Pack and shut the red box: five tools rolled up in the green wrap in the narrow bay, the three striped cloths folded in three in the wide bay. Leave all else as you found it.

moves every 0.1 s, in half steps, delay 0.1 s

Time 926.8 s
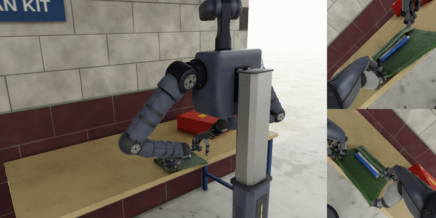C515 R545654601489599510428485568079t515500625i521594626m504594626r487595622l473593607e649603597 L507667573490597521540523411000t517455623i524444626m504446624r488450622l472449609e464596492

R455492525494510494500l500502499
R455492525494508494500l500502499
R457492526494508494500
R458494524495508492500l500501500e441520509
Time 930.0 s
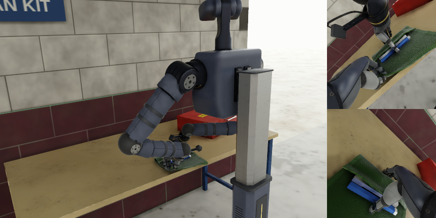C515 R511667612500600502445498583096t515488623i521606624m504607625r487607622l472601604e607616594 L507667573490597521540523411000t517455623i524444626m504446624r488450622l472449609e464596492

R500500500t500502501i500498501m500496500r500498500l500502499
R499500502t500504501i500496501m500494500r500496500l500501500
Rt500509502i500498500m500498500r500494500l500499501
R497500501502500501500t500517504i500495502m500497501r500495500l500497501
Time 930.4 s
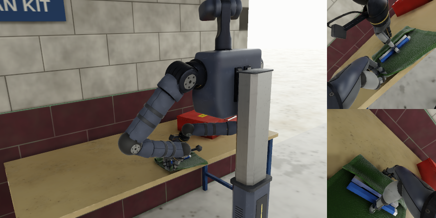C515 R511668612500600502445498583096t515490624i521603625m504604625r487604622l472602604e607616594 L507667573490597521540523411000t517455623i524444626m504446624r488450622l472449609e464596492

R497500501t500503501i500498501m500499500r500495500l500496502
R498500503t501507502i500495501m500496500r500494500l500498501
Rt500508502i500495501
R498500503t500511503i500496501
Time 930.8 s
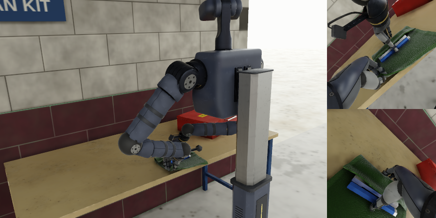C515 R511667613499600503445497583094t515492624i521598626m504603625r487601621l473596606e606616594 L507667573490597521540523411000t517455623i524444626m504446624r488450622l472449609e464596492

R496500502t500513503i500496501m500496501r500497501
R496500502t500514503r500496501
R497502505t500514503i500496501
R497502505t500515503i500496501r500497501
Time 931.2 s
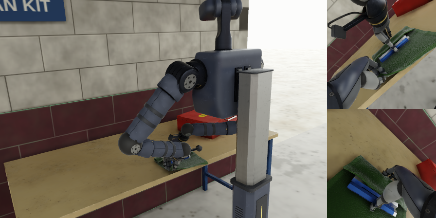C515 R510667613499600503445497583092t515493625i521597627m504603625r487600621l473596606e606616594 L507667573490597521540523411000t517455623i524444626m504446624r488450622l472449609e464596492

R497502505t500517503i500495501m500495501
R497502505502500501500t500518503i500494501
R497502505t500519503
R497502505t500520503i500493501m500494500
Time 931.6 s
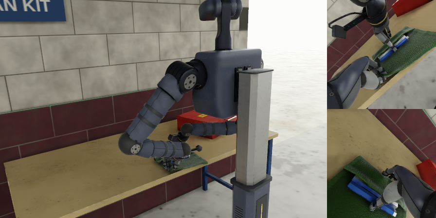C515 R510667614499600503445497583091t515494625i521596627m504603626r487601622l473596606e605616594 L507667573490597521540523411000t517455623i524444626m504446624r488450622l472449609e464596492

Rt500521503
Rt500523503i500492501m500494500
Rt500524503m500493501
Rt500525503i500491501
Rt500526502i500490501
Rt500528502m500492500r501496501
Rt500529502i500489501
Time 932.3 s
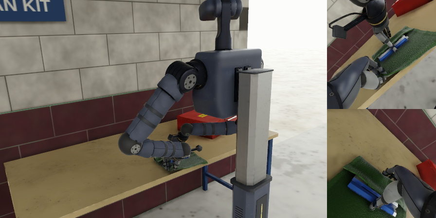C515 R510667614499600503445497583090t516494625i521596627m504603626r487601622l473596606e605616594 L507667573490597521540523411000t517455623i524444626m504446624r488450622l472449609e464596492

Rt500530502i500488501m500491500l499500500
Rt500532502i500487502
Rt500533501i500486501m500490500
Rt500534501i500485501l500501499
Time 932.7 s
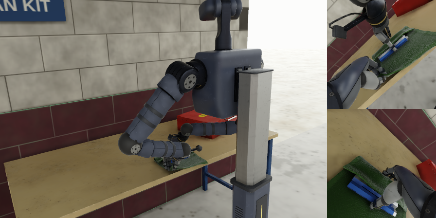C515 R510667614499600503445497583089t516495625i521596626m504602625r487601622l472595607e605616594 L507667573490597521540523411000t517455623i524444626m504446624r488450622l472449609e464596492

Rm500490501
hold
hold
Rm500489501
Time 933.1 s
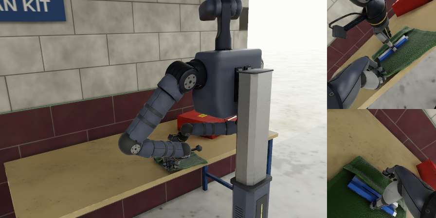C515 R510667614499600503445497583089t516495625i521596626m504602625r488601622l473593608e605616594 L507667573490597521540523411000t517455623i524444626m504446624r488450622l472449609e464596492

hold
hold
R499504502
hold
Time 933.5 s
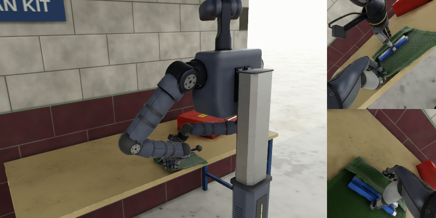C515 R509667614499600504445496583088t516496625i521595626m504602625r488600622l473593608e605616594 L507667573490597521540523411000t517455623i524444626m504446624r488450622l472449609e464596492

hold
hold
hold
hold
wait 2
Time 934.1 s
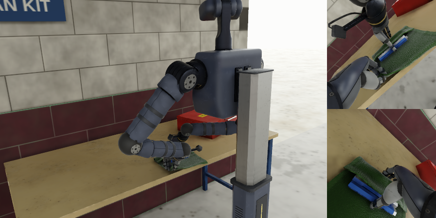C515 R509667614498600504445496583087t515496625i520595626m504602625r488600622l473593608e605616594 L507667573490597521540523411000t517455623i524444626m504446624r488450622l472449609e464596492

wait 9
R501504498493502496500t501529501i500489501m500491500r500498500l499504498
R502502497490502494500t500513502i500499501m500497501r500502500l499506497
R502500497490502494500t500495499i501508499m500502500r500505500l500506497
R501496498490500494500t499490497i501510498m500503500r500505500l499510495
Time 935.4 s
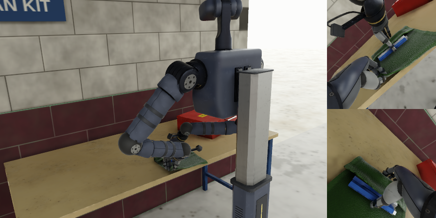C515 R509666614500600501445499584087t516498626i520596626m504603625r488602622l473594607e604616594 L507667573490597521540523411000t517455623i524444626m504446624r488450622l472449609e464596492

R500488500486500492500t499489497i501508498r500504500
R500480500486500489500t500494498i500504499m501501500r500501500l499506497
R502480497486500489500i500501500l500504498
R503482495486500492500
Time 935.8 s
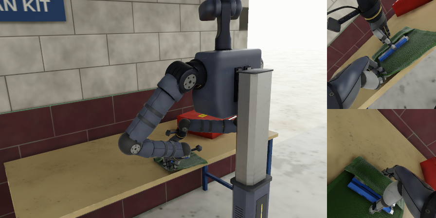C515 R510664613506600492446510583096t515487623i521606624m504607625r487607622l472602604e602616596 L507667573490597521540523411000t517455623i524444626m504446624r488450622l472449609e464596492

R506488494490500494500
R507492492
R508494491498500499500i500501500m499499501
R510496487m499498501
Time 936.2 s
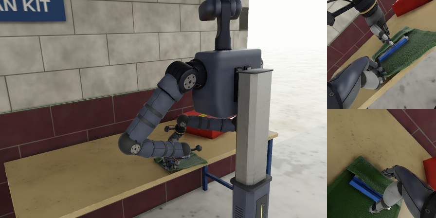C515 R511661612510598485446518582096t515488623i521605625m505608625r487607622l472604602e600616596 L507667573490597521540523411000t517455623i524444626m504446624r488450622l472449609e464596492

R510496487
R510496487m500496500
R510498487m500496500
R511500486
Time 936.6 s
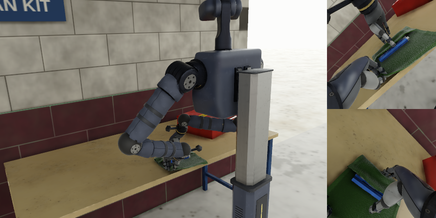C515 R513660609510598485446519582096t515488623i521606624m504608625r487607622l472604602e602616595 L507667573490597521540523411000t517455623i524444626m504446624r488450622l472449609e464596492

R511500486
R510500487
R509500489e506500501
R509500489m500501500
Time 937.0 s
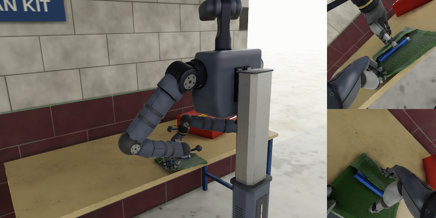C515 R515660606511598485446519582096t515488623i521606624m504605625r487607622l472604602e604616593 L507667573490597521540523411000t517455623i524444626m504446624r488450622l472449609e464596492

R510500487
R510502487
R510502487
R509502489
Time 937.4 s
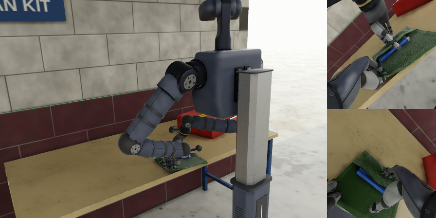C515 R517660604511598485446519582096t515488623i521606624m504606625r487607622l472604602e606616592 L507667573490597521540523411000t517455623i524444626m504446624r488450622l472449609e464596492

hold
hold
hold
hold
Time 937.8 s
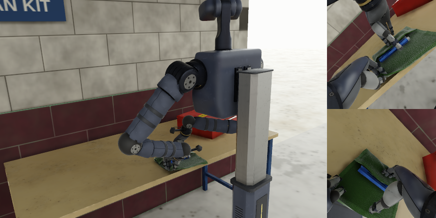C515 R518660602511598484446519582096t515488623i521606624m504606625r487607622l472604602e607617592 L507667573490597521540523411000t517455623i524444626m504446624r488450622l472449609e464596492

hold
hold
hold
hold
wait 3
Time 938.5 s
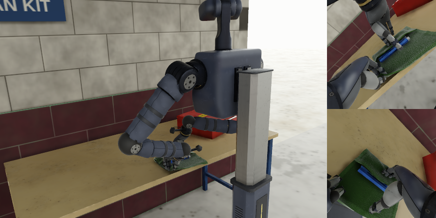C515 R518660602511598484446519582096t515488623i521606624m504606625r487607622l472604602e607617592 L507667573490597521540523411000t517455623i524444626m504446624r488450622l472449609e464596492

hold
hold
hold
hold
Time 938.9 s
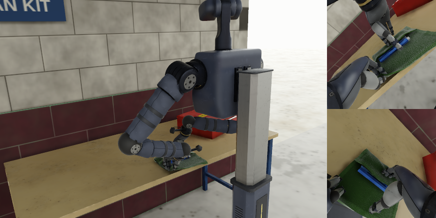C515 R518660602511598484446519582096t515488623i521606624m504606625r487607622l472604602e607617592 L507667573490597521540523411000t517455623i524444626m504446624r488450622l472449609e464596492

hold
hold
hold
hold
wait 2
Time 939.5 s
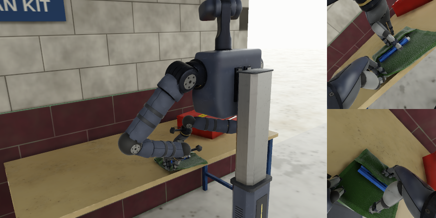C515 R518660602511598484446519582096t515488623i521606624m504606625r487607622l472604602e607617592 L507667573490597521540523411000t517455623i524444626m504446624r488450622l472449609e464596492

hold
hold
hold
hold
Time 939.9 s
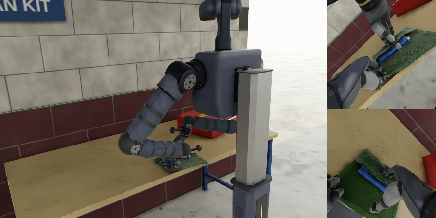C515 R518660602511598484446519582096t515488623i521606624m504606625r487607622l472604602e607617592 L507667573490597521540523411000t517455623i524444626m504446624r488450622l472449609e464596492

hold
hold
hold
hold
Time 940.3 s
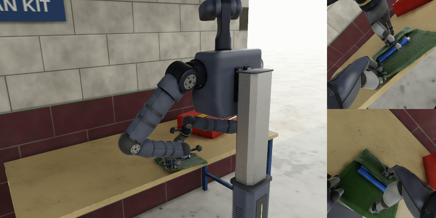C515 R518660602511598484446519582096t515488623i521606624m504606625r487607622l472604602e607617592 L507667573490597521540523411000t517455623i524444626m504446624r488450622l472449609e464596492

hold
hold
hold
hold
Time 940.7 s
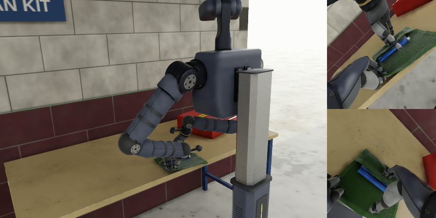C515 R518660602511598484446519582096t515488623i521606624m504606625r487607622l472604602e607617592 L507667573490597521540523411000t517455623i524444626m504446624r488450622l472449609e464596492

hold
hold
hold
hold
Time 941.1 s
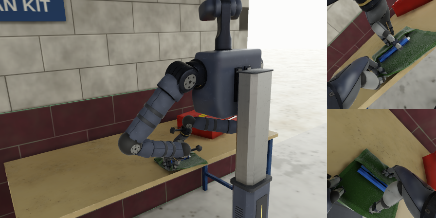C515 R518660602511598484446519582096t515488623i521606624m504606625r487607622l472604602e607617592 L507667573490597521540523411000t517455623i524444626m504446624r488450622l472449609e464596492

hold
hold
hold
hold
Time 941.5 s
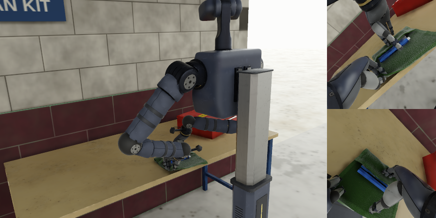C515 R518660602511598484446519582096t515488623i521606624m504606625r487607622l472604602e607617592 L507667573490597521540523411000t517455623i524444626m504446624r488450622l472449609e464596492

hold
R492490498
R481480496
R466482498
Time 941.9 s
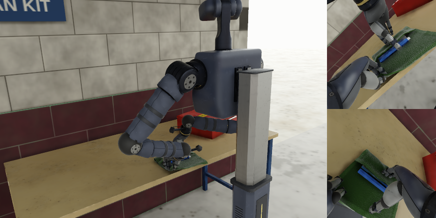C515 R517659602510598484446519582096t515488623i521606624m504606625r487607622l472604602e607617592 L507667573490597521540523411000t517455623i524444626m504446624r488450622l472449609e464596492

R459494503
R460504504
R468510507
R485516505
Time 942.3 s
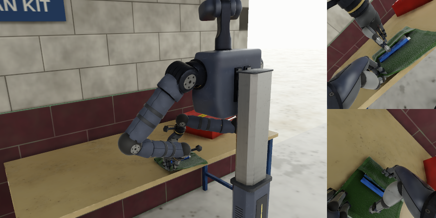C515 R509658602511598484446519582096t515488623i521606624m504606625r487607622l472604602e598616591 L507667573490597521540523411000t517455623i524444626m504446624r488450622l472449609e464596492

R497518501500500500500
R504512498
R506506494
R507506492
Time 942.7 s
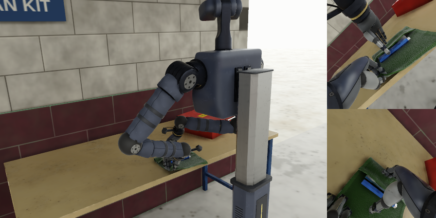C515 R508661603510598485446518582096t515488623i521606624m504607625r487607622l472604602e597616591 L507667573490597521540523411000t517455623i524444626m504446624r488450622l472449609e464596492

R508504491
R511502490
R512502488m500498501
R512502488i500499500
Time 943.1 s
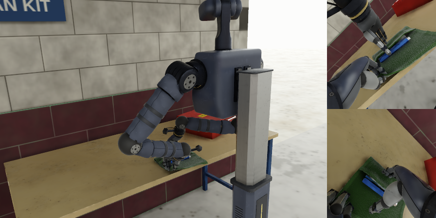C515 R509660601510598485446518582096t515488623i521607624m504608625r487607622l472604602e598616590 L507667573490597521540523411000t517455623i524444626m504446624r488450622l472449609e464596492

R510504487m500497501
R510504487m500496501
R510504487
R511504490m499496501
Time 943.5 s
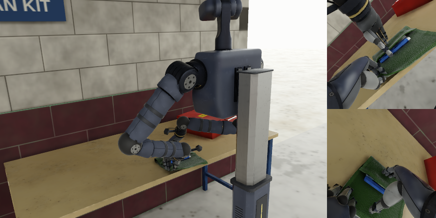C515 R510660599510598485446518582096t515488623i521606624m504607625r487607622l472604602e599617589 L507667573490597521540523411000t517455623i524444626m504446624r488450622l472449609e464596492

R510504492
R508502491
R506500490e505500503
R504500493m501500500
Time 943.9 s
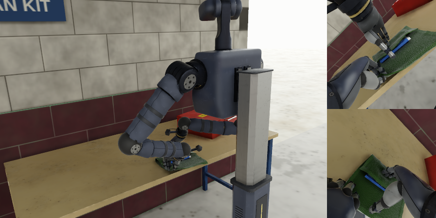C515 R512661597511598485446519582096t515488623i521606624m503604626r487607622l472604602e601617588 L507667573490597521540523411000t517455623i524444626m504446624r488450622l472449609e464596492

Rm501501500
Rm500502499
hold
Rm500501500
hold
